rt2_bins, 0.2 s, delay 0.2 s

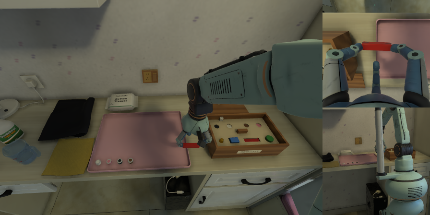R 373 73 105, 0 0 -100, 50 87 0, 60, tips 0 -43 146, 36 24 146, -24 14 144. Base. Head -3 46. Camera 57 206 617, 70 -3 -72, -5 -100 0

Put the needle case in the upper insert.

0 133 92 134 128 128 128 174 128 128 128 129 127 128 128 128 128 128 128 128 128 128
